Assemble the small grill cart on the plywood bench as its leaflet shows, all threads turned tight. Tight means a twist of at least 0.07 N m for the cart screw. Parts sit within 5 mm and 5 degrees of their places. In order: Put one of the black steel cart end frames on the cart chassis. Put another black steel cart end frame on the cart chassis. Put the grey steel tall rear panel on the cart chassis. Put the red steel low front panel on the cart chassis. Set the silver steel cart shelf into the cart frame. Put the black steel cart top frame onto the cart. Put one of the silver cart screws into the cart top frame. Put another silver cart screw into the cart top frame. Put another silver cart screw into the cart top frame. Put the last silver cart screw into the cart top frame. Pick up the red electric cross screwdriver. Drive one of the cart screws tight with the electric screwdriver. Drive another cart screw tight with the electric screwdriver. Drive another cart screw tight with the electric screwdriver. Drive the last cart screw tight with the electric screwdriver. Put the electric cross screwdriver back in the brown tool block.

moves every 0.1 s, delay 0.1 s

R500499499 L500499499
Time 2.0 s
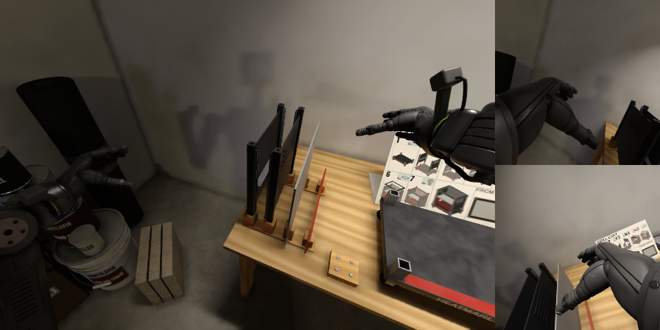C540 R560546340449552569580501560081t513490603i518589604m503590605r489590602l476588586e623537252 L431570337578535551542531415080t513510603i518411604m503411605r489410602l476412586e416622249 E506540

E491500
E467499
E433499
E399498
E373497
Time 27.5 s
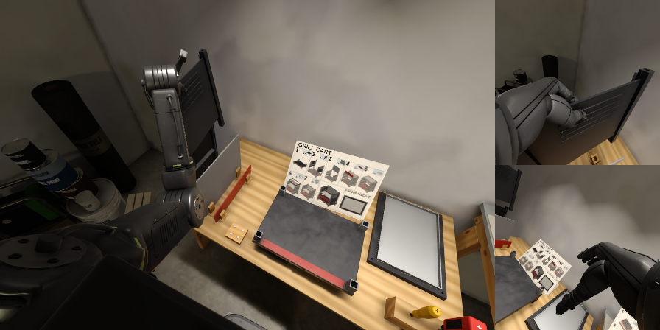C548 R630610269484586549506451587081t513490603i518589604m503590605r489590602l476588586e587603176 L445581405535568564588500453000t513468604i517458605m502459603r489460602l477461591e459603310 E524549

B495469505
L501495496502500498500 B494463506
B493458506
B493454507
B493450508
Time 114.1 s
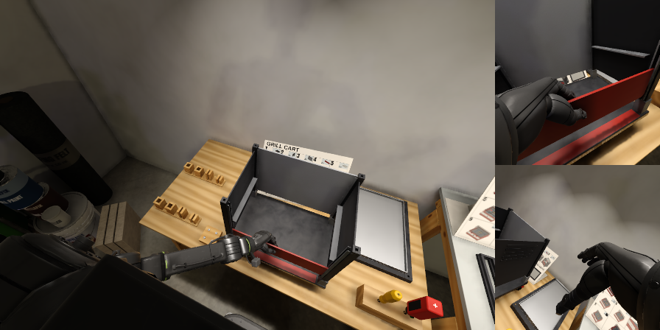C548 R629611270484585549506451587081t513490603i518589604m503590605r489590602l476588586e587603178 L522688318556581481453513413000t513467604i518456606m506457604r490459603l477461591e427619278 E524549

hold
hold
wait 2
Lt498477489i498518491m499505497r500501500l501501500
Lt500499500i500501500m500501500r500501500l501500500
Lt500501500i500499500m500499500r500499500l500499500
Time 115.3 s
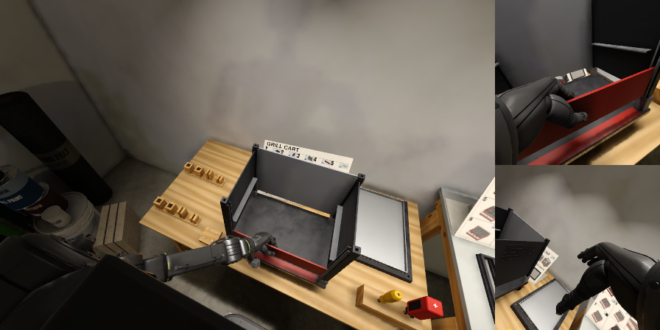C548 R629611270483585549506451587081t513490603i518589604m503590605r489590602l476588586e587603178 L522690318556581482453513413005t514471604i518453607m506453604r490455603l476457592e429619278 E524549

Lt499507500i500490499m498492501l500489500
Lt500503500i500497500r500494500l500494500
Lm498499500l501496500
hold
Li500501500
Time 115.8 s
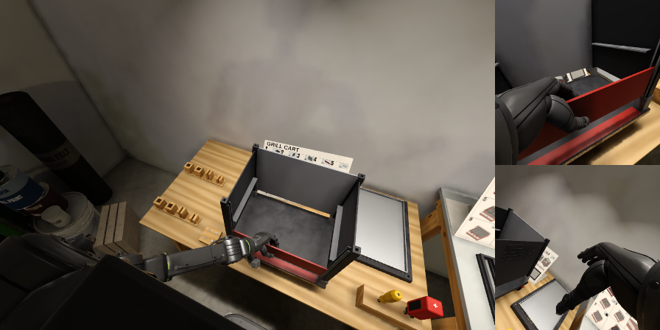C548 R629611270484585549506451587081t513490603i518589604m503590605r489590602l476588586e587603178 L522690318555581482453513413023t513479604i518443605m504444605r490443602l477442592e429619278 E524549

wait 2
Rt500505501i500495501m500494500r500494500l500496502 L498488500
Rt500511501i500489501m500489500r500489500l500492504 L496476501
Ri500488501m500488500r500488500l500492504 L495464502
Rt500512500i500488500m500488500r500488500l500494503 L494458501
Rt500512500i500489500m500488500r500488500l501493503 L493452501
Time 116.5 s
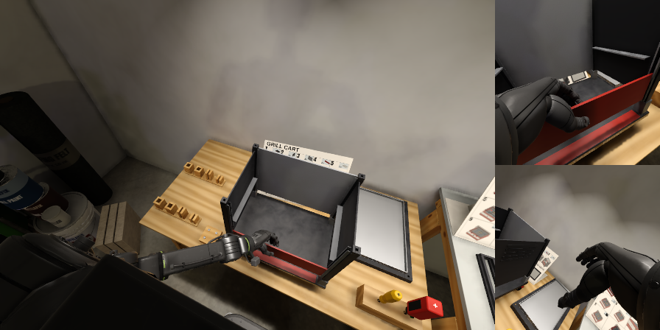C548 R629611270483585549506451587066t513500604i518578606m503579605r490579602l476581590e587603178 L521683318556581482453513413022t513479604i518443605m503444605r490442602l477441592e423617279 E524549

Rt500513500i500489500m500488500r500488500l501491502 L492448502
Rt500513500i500489500m500488500r500488500l500489501 L491443502
Rt500512500i500488500m500488500r500488500l500488500 L489438502e471478516
Rt500510500i500494500m500495500r500495500l500490500 L487434503
Rt500503500i500494500m500495500r500495500l500496500 L486431503
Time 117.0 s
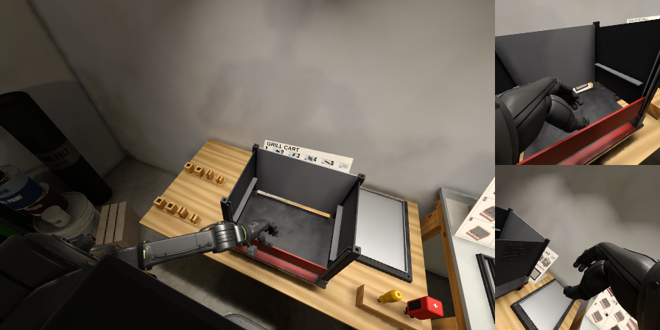C548 R629611270483585549506451587030t513518605i518560606m503561605r490561602l477565592e587603178 L518661319556581482453513413022t513479604i518443605m503444605r490442602l477441592e412610283 E524549

Rt500503500m500497500l500495500 L486430503
Rt501509497i500492498m500496499 L486430502
Rt500501500i500499500m500498500l500499500 L486430502
Ri500501500l500499500 L486430502
Rt499497501 L486429503
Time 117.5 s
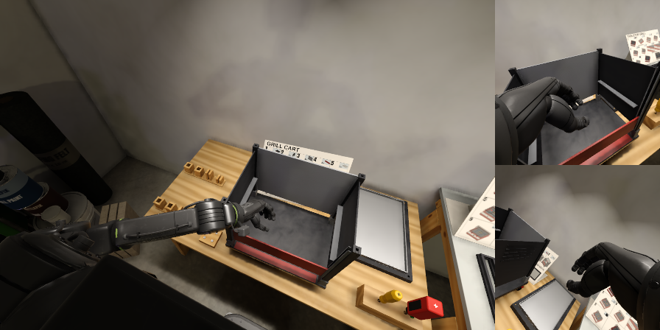C548 R629611270484585549506451587018t513525604i518554605m503556605r490557602l477560592e587603178 L513634321556581482453513413022t513479604i518443605m503444605r490442602l477441592e403598290 E524549

L486431503e483462523
L487439502e486464521
L489450501e489468517
L493467500
hold
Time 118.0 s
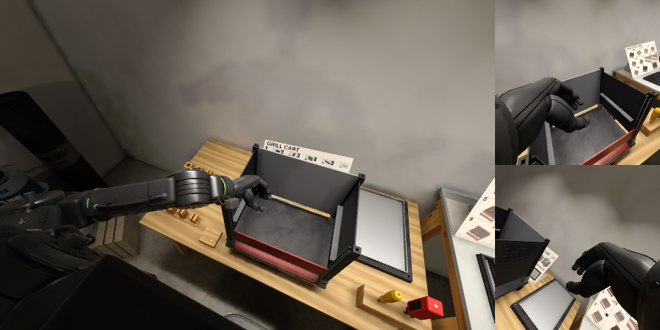C548 R629611270484585549506451587021t512523604i518557605m503556605r490557602l477559592e587603178 L508609322556581482453513413022t513479604i518443605m503444605r490442602l477441592e397585298 E524549

hold
hold
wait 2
L499499500
L497499503500499501500e500501499
L493499509501498501500e499503496
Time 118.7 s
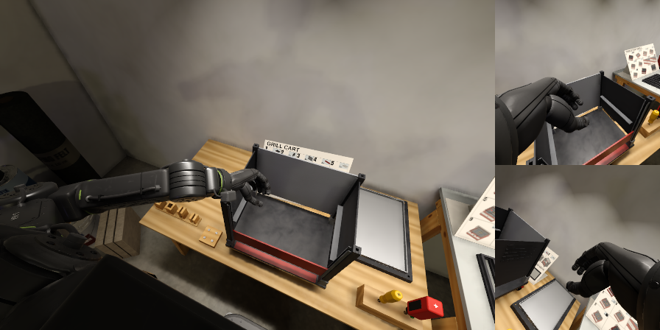C548 R629611270484585549506451587021t512523604i518557605m503556605r490557602l477559592e587603178 L507606322556581482453513413022t513479604i518443605m503444605r490442602l477441592e397584298 E524549

L487500516501496502500e497505491
L480501524501495504500e495507487
L471501531501493505500e494509482
L461502536500491506500e492510477
L450502539500489507500e490510473
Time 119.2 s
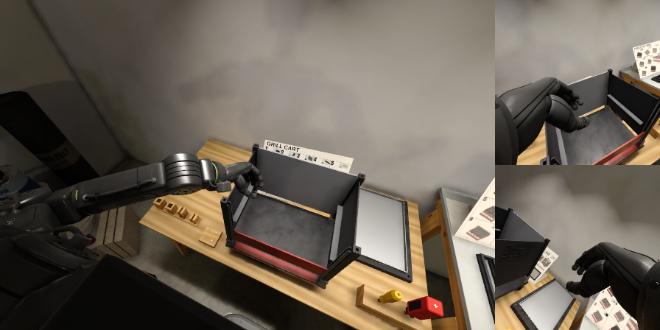C548 R629611270484585549506451587021t512523604i518557605m503556605r490557602l477559592e587603178 L502607329554583485457512411022t513479604i518443605m503444605r490442602l477441592e396586295 E524549

L440502540499488508500e488508469
L429502538498488509500e487506466
L419502534498488509500e486503463
L412500528498489509500e484500461
L409498520498490509500e484496461
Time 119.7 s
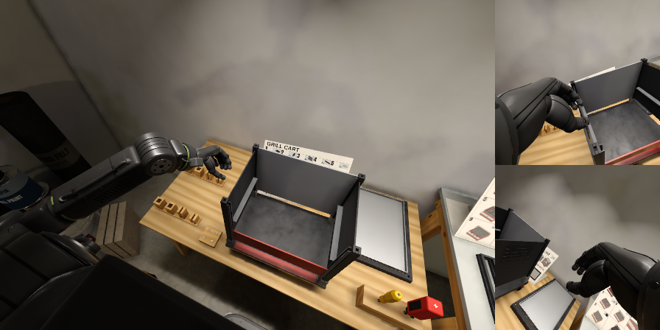C548 R629611270483585549506451587021t512523604i518557605m503556605r490557602l477559592e587603178 L475608346546588491471506404022t513479604i518443605m503444605r490442602l477441592e390589280 E524549

L410494513498491509500e485493462
L415491506498492508500e486490465
L423489501499493508500e487488469
L435488497500495507500e489488473
L448489496500496506500e491489479
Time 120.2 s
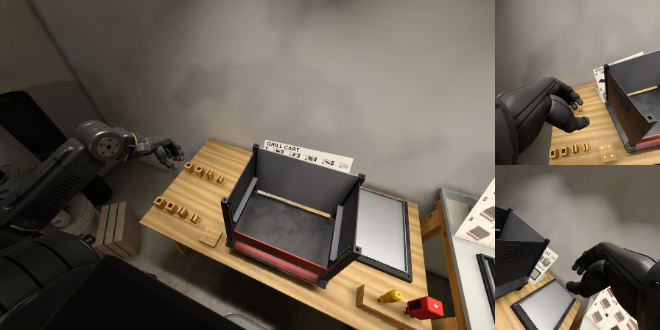C548 R630611270484585549506451587021t512523604i518557605m503556605r490557602l477559592e588603178 L441605350538592494482501402022t513479604i518443605m503444605r490442602l477441592e385585266 E524549

L464491496e494491485
L479495497
hold
L497499499
hold
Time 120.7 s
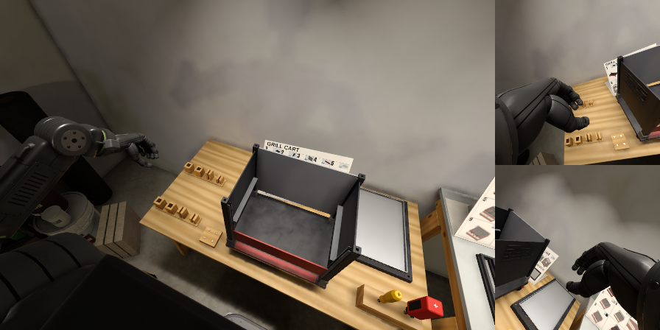C548 R630611270484585549506451587021t512523604i518557605m503556605r490557602l477559592e588603178 L430603349534594495485500401022t513479604i518443605m503444605r490442602l477441592e384583262 E524549

hold
hold
B500497503
B501490509
B502479519
B503468528
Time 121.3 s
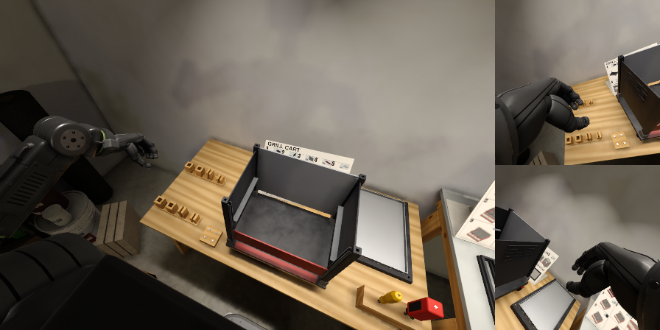C548 R630610270484586549506451587021t512523604i518557605m503556605r490557602l477559592e589603177 L430603349534594495485500401022t513479604i518443605m503444605r490442602l477441592e385583262 E524549

B503458537
B504450544
B506443551
B507438555
B507435558
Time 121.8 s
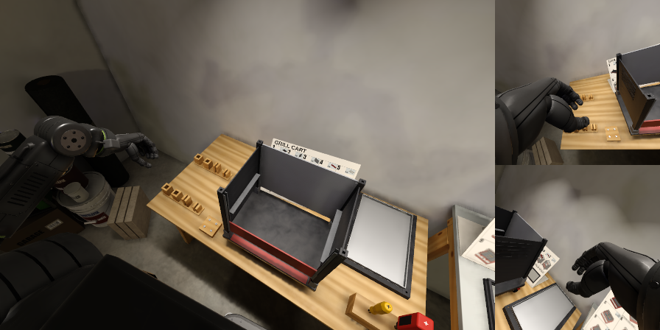C548 R630611270484585549506451587021t512523604i518557605m503556605r490557602l477559592e588603178 L430603349534594495485500401022t513479604i518443605m503444605r490442602l477441592e384583263 E524549

B507434559
B508435559
B507438556
B506442552
B505447547
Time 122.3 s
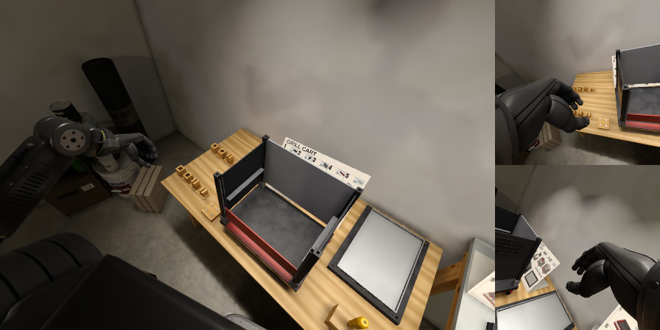C548 R629611270483585549506451587021t512523604i518557605m503556605r490557602l477559592e587603178 L429603349534594495485500401022t513479604i518443605m503444605r490442602l477441592e383583263 E524549

B505455540
B503464532
B502474523
B501485514
hold
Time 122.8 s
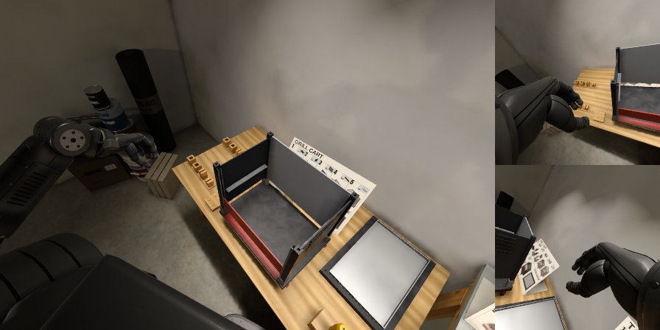C548 R629611270483585549507451587021t512523604i518557605m503556605r490557602l477559592e586603178 L429603349534594495485500401022t513479604i518443605m503444605r490442602l477441592e382583263 E524549

hold
hold
hold
hold
hold
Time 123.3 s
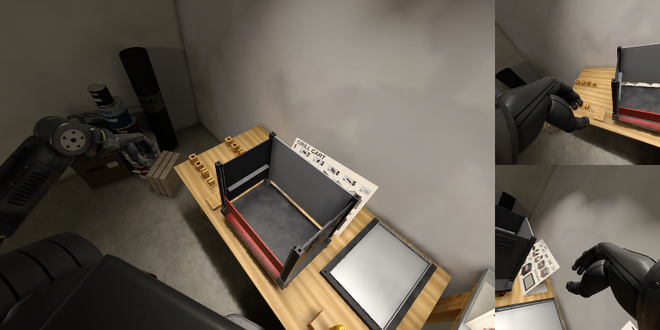C548 R630610270484586549506451587021t512523604i518557605m503556605r490557602l477559592e588603177 L430603349534594495485500401022t513479604i518443605m503444605r490442602l477441592e384583262 E524549

E495500
E476500
E445500
E409500
E381500
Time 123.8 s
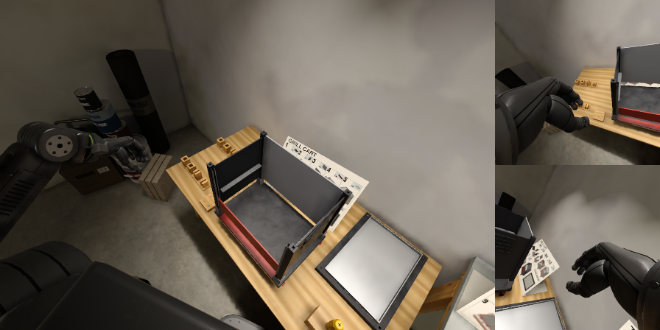C548 R626611280480585548500451587021t512523604i518557605m503556605r490557602l477559592e591603185 L420603343534594497493500400022t513479604i518443605m503444605r490442602l477441592e381583253 E519549

E364500
E364500
E378500
E407500
E444500
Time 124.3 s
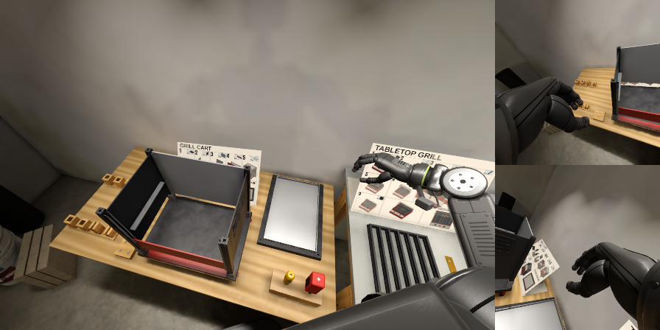C548 R570611348455585526447451569021t512523604i518557605m503556605r490557602l477559592e601603251 L369603273529594519555500416022t513479604i518443605m503444605r490442602l477441592e392583178 E482549

hold
hold
hold
hold
hold
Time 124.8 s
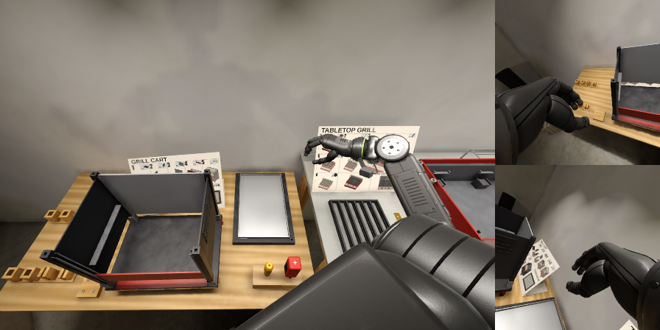C548 R546611360451585516434451557021t512523604i518557605m503556605r490557602l477559592e595603271 L363603247525594524570500428022t513479604i518443605m503444605r490442602l477441592e405583158 E471549

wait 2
R499501501
R495503504499501500500
R488506509497503501500
R480510515495505501500e492505514
R472513520494507501500e488507520
R463515526494508501500
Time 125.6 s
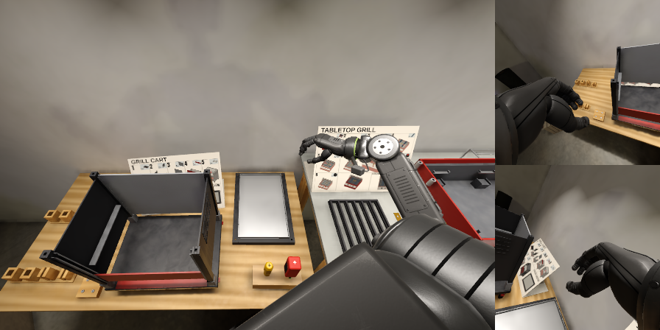C548 R542613363451586515437453561021t512523604i518557605m503556605r490557602l477559592e594604273 L363603247525594524570500428022t513479604i518443605m503444605r490442602l477441592e405583158 E471549

R455515530495509501500
R446514533496510501500
R439511535497510501500e477503539
R431506536500510501500e475500544
R425500536504510501500e474495547
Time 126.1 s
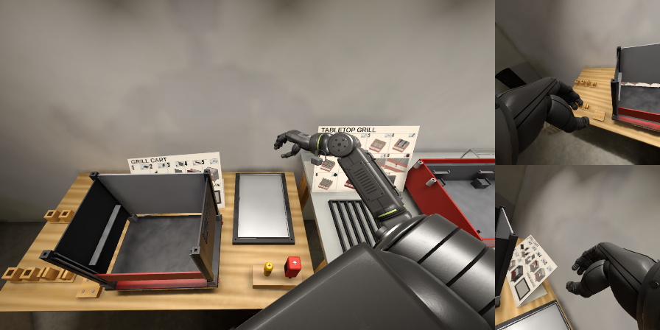C548 R523619375451586515445457572021t512523604i518557605m503556605r490557602l477559592e587607285 L363603247525594524570500429022t513479604i518443605m503444605r490442602l477441592e405583158 E471549

R420493533508508502500e471492548
R417485529512506503500e470488549
R415478523516502505500e470482550
R414472515520497505500e471477550
R415468506522491506500e473471549
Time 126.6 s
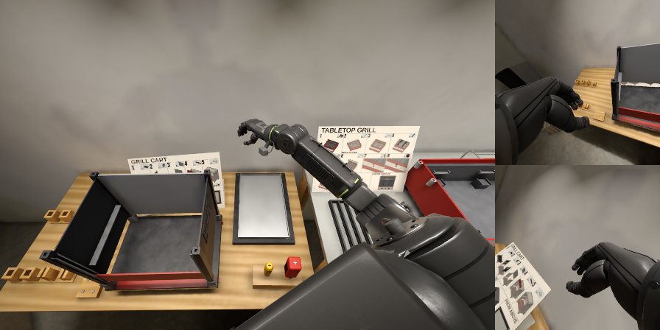C548 R491615388451582529453447570021t512523604i518557605m503556605r490557602l477559592e576603304 L363603247525594524570500429022t513479604i518443605m503444605r490442602l477441592e405583158 E471549

R420468496523486505500e474466546
R427473486523480503500e477461543
R437481478522475500500e480457540
R449492473519471495500e484454536
R464504471515469489500
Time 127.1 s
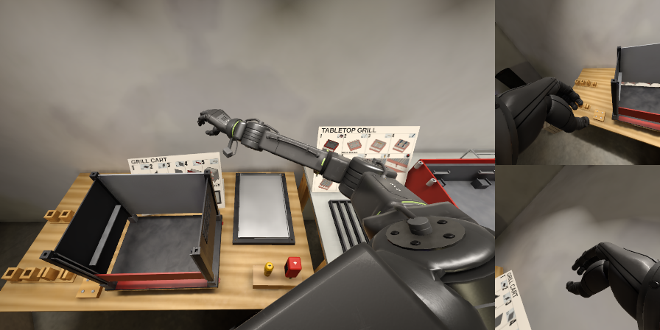C548 R458604385438568540442427535021t512523604i518557605m503556605r490557602l477559592e564587325 L363603247525594524570500429022t513479604i518443605m503444605r490442602l477441592e406583158 E471549

R482516474512469483500e489450528
R500525481509471477500e493449523
R519532490505475472500e495450519
R535535499503480467500e496452516
R550536509501486464500e500453511
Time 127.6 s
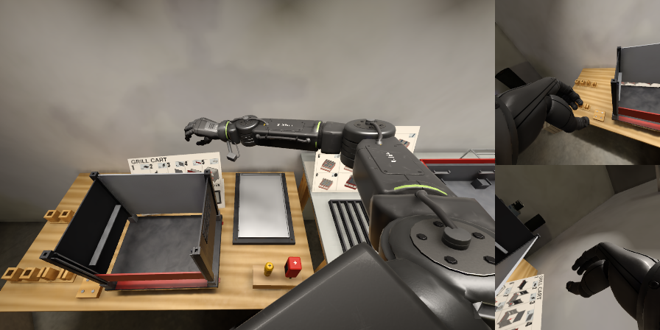C548 R455612377445578528419442502021t512522604i518557605m503556605r490557602l477559592e562572332 L363603247525594524570500428022t513479604i518443605m503444605r490442602l477441592e406583158 E471549

R560532516500491463500e501456508
R566526522500497465500e501459506
R568519525500501467500e503465503
R565513525500504471500
R559508522501505475500
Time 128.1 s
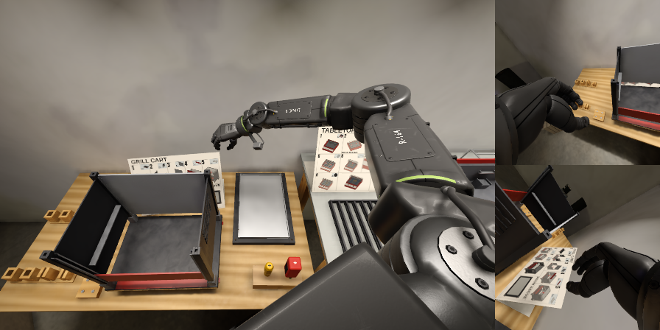C548 R480624384484595525401485494021t512522604i518557605m503556605r490557602l477559592e562556336 L363603247525594524570500428022t513479604i518443605m503444605r490442602l477441592e406583158 E471549

R549504518501505480500
R536501513501504485500
R522500508
hold
R505499501500501498500
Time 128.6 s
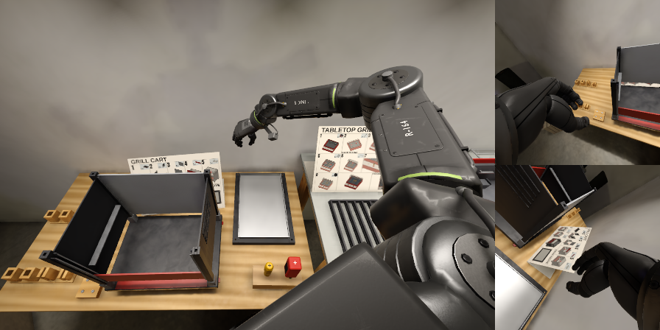C548 R497626391507596526400508499021t512522604i518557605m503556605r490557602l477559592e564548336 L363603247525594524570500428022t513479604i518443605m503444605r490442602l477441592e405583158 E471549

hold
R501499499
hold
hold
R500501499 L501501499
R501505499e499507500 L501505499e499505501
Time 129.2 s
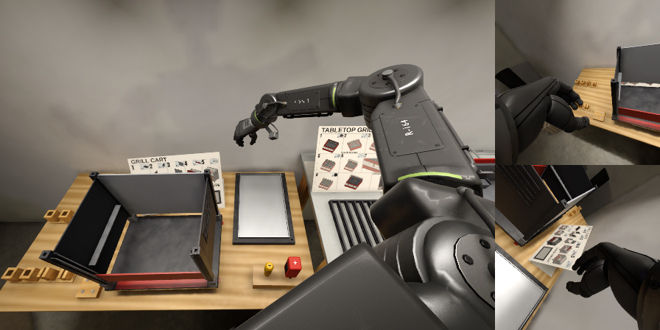C548 R497626391509596526400509500021t512522604i518557605m503556605r490557602l477559592e563548336 L363603247525594524570500428022t513479604i518443605m503444605r490442602l477441592e406583158 E471549

R501511499e499513500 L501511499e499511501
R501517499e500519500 L501517499e499518501
R501523499e499524500 L501522499e499523500
R501528499e499529500 L501528499e499527500
R501533499e498533501 L501533499e500530500
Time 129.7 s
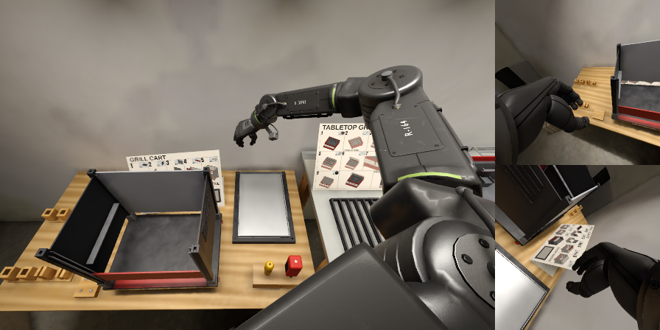C548 R497626391509596526400509500021t512522604i518557605m503556605r490557602l477559592e563548336 L363603247525594524570500428022t513479604i518443605m503444605r490442602l477441592e406583158 E471549

R500535499e498534501 L501535499e501531500
R500533499e498533501 L501533499e500530501
R501530499e499531500 L501530499e500529501
R501527499e499528500 L501527499e499528501
R501527499e499528500 L501527499e499528501
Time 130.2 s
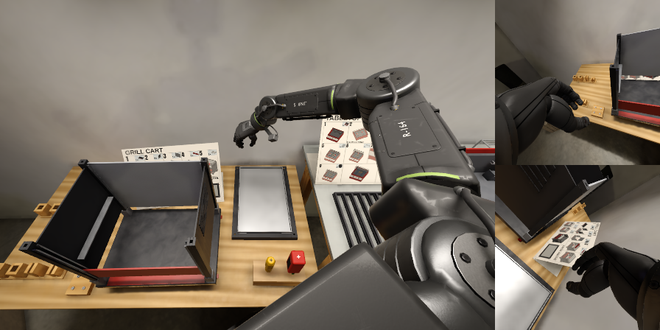C548 R497628391509596526400509500021t512522604i518557605m503556605r490557602l477559592e563549336 L363605247525594524570500428022t513479604i518443605m503444605r490442602l477441592e406584158 E471549

R501528499e499529500 L501528500e499528501
R501527499e499529500 L501527500e499527501
R501526499e499528500 L500526500e499526501
R501524499e499525500 L500524499e499525500
R501525499e499526500 L501525499e499526500
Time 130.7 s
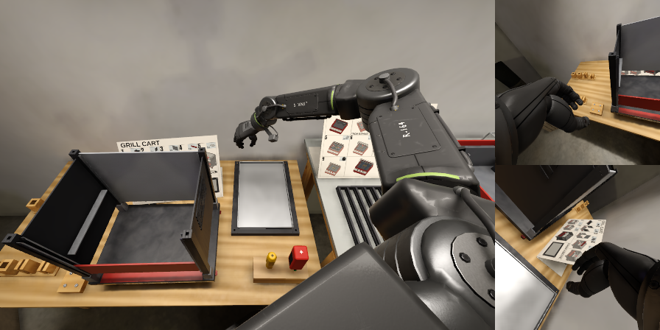C548 R497628391509596526400509500021t512522604i518557605m503556605r490557602l477559592e563549336 L363605247525594524570500428022t513479604i518443605m503444605r490442602l477441592e406584158 E471549

R501525499e499527500 L501525499e499526500
R500525499e499527500 L501526499e499526500
R500526499e499528500 L501526499e499526500
R501527499e499528500 L501527499e499527500
R501528499e499529500 L501527499e499528500
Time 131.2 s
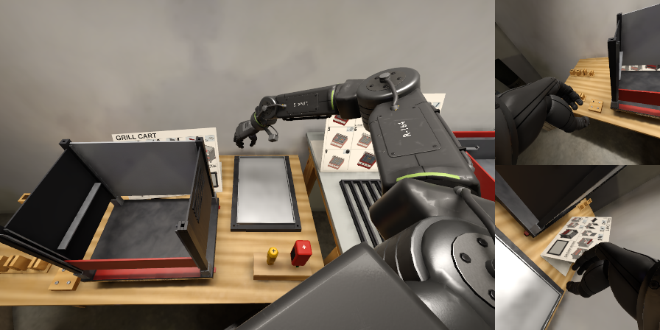C548 R497628391508596526400509500021t512522604i518557605m503556605r490557602l477559592e563549336 L363605247525594524570500428022t513479604i518443605m503444605r490442602l477441592e406584158 E471549

R501528500e499530500 L501528499e499529501
R501528500e499530500 L501529499e499529501
R501528500e499530500 L501528499e499529501
R501529499e499530500 L501529499e499529501
R500529499e499530500 L501528499e499529501
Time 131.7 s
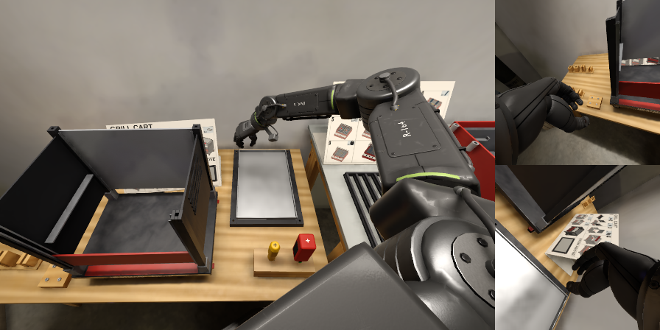C548 R497628391508596526400509500021t512522604i518557605m503556605r490557602l477559592e563549336 L363605247525594524570500428022t513479604i518443605m503444605r490442602l477441592e406584158 E471549

R500527499e500529500 L500527500e499528501
R500523499e500526500 L500523500e498526501
R501517499e501521500 L500517500e497522501
R501511499 L501511499e498515500
hold
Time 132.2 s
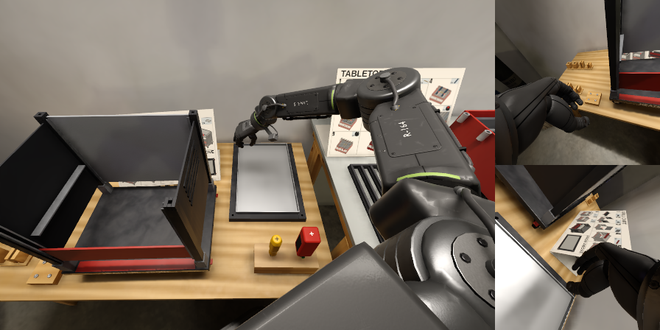C548 R497627391508596526400509500021t512522604i518557605m503556605r490557602l477559592e563549336 L363604247525594524570500429022t513479604i518443605m503444605r490442602l477441592e406584158 E471549

hold
hold
hold
R496514499
R491528499
R486544499
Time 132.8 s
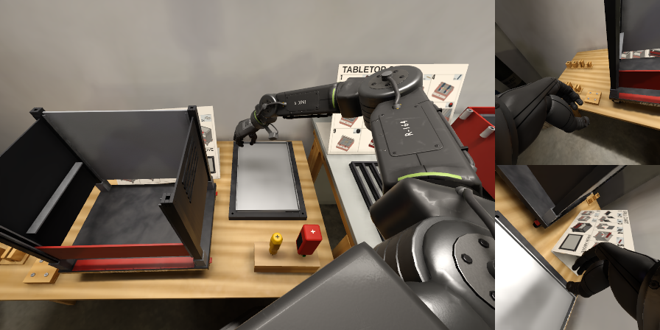C548 R497627391508596526400509500021t512522604i518557605m503556605r490557602l477559592e563548336 L363603247525594524570500428022t513479604i518443605m503444605r490442602l477441592e405583158 E471549

R484553500
R482558500
R482560499
R485556499
R489550499
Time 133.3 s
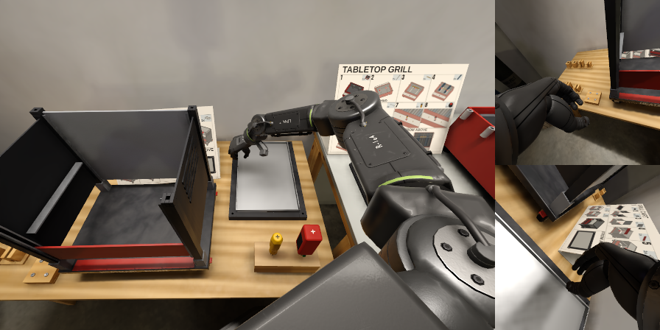C548 R490647391509596525400509500021t512522604i518557605m503556605r490557602l477559592e552562337 L363603247525594524570500429022t513479604i518443605m503444605r490442602l477441592e406583158 E471549

R493539499
R496530499
R499522499
R500518499
R501515499
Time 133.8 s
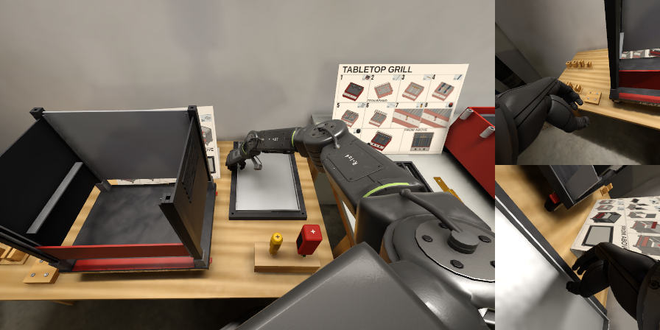C548 R487662391508596525400509500021t512522604i518557605m503556605r490557602l477559592e543576334 L363603247525594524570500428022t513479604i518443605m503444605r490442602l477441592e406583158 E471549

R501514499
hold
R501506499500499500500
hold
hold
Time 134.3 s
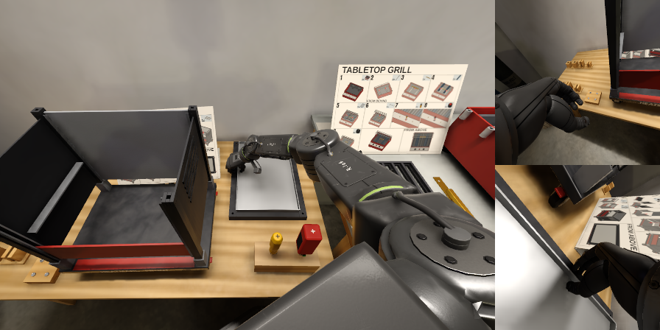C548 R487666392508596526400508500021t512522604i517555605m503556605r490557602l477559592e540580332 L363603247525594524570500428022t513479604i518443605m503444605r490442602l477441592e406583159 E471549

Ri501503501
hold
Rt500504500i501498501m500495500r500495500l500495500
hold
Rt500504500m500495500r500495500l500495500
Rt500504500i500497501m500494500r500494500l500494500
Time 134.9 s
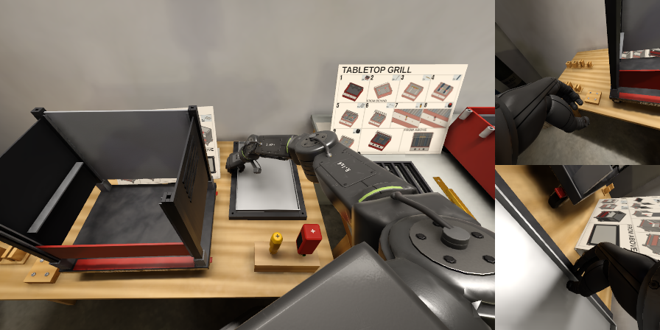C548 R486666392507596526400508499016t512525604i517554605m503553605r490554602l477556592e539581332 L363603247525594524570500428022t513479604i518443605m503444605r490442602l477441592e405583159 E471549

Rt500504500i500496500m500495500r500495500l500495500
Rt501500500m500494500r500494500l500494500
Rt500499500i501494500m500494500r500494500l500494500
Rm500495500r500494500l500494500
Ri501496500
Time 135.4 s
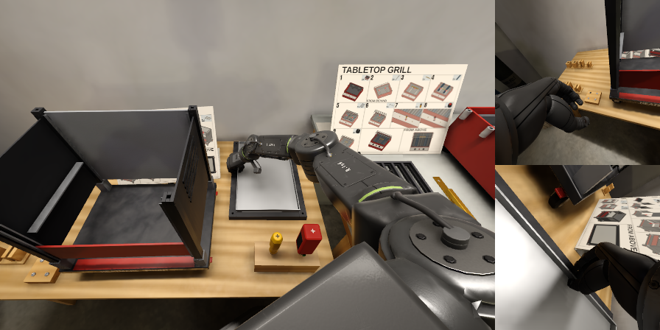C548 R486666392507596526400508499007t512527604i517549605m503544606r489545603l476547592e539581332 L363603247525594524570500428022t513479604i518443605m503444605r490442602l477441592e405583159 E471549

Ri500494500
Ri500495500
Rt501506499i500498499m500498499
Rt502521493i499491495m500495497
Rt505536482i499484491m501489494r500498500l500499500
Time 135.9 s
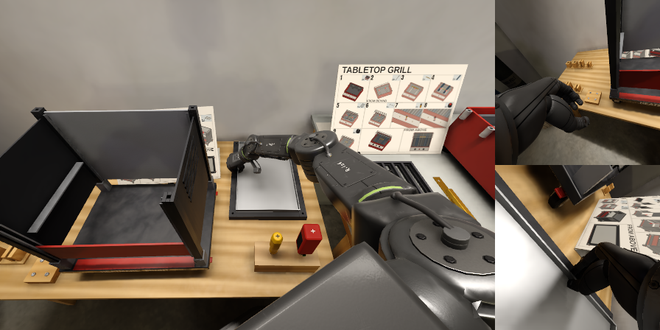C548 R486666392508596526400508499002t512527604i517543605m503542606r490542602l477544592e539581332 L363603247525594524570500428022t513479604i518443605m503444605r490442602l477441592e406583159 E471549

Rt508543470i499478486m502485491r501493497l500496500
Rt509540472r501492496
Rm502484491r502491496
Ri499478487r502492496
R502502500
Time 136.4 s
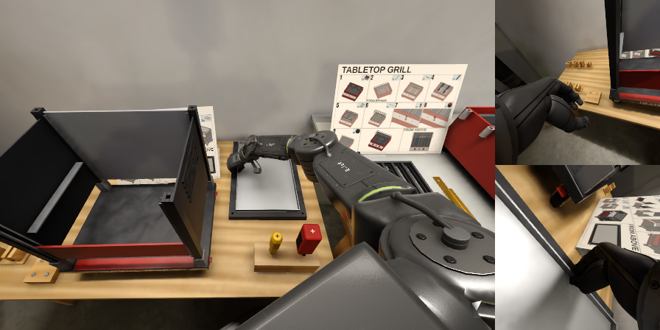C548 R487667392508596526400509499000t511532603i517541604m503541605r489541603l477540592e539581332 L363603247525594524570500428022t513479604i518443605m503444605r490442602l477441592e405583159 E471549

R503496499500500503500i499479487
R504489499500500505500
R504482499500501507500
R504475499500501508500
R504472498500501509500
R504470498500500510500
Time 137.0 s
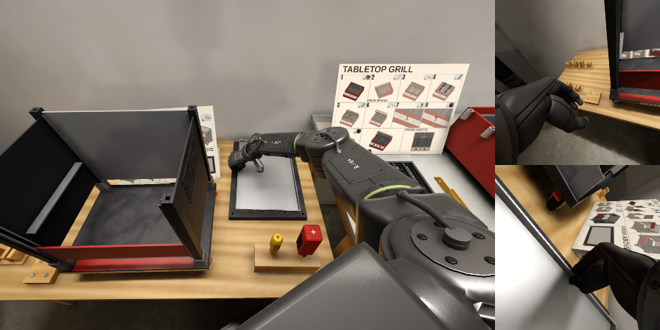C548 R487663391502597526400503499000t512532603i517541604m504541606r489541602l477540592e546578332 L363603247525594524570500428022t513479604i518443605m503444605r490442602l477441592e406583158 E471549

R505468498500500511500
R506466499500500512500
R507464499500500514500
R509462499500501515500
R510460498500501516500
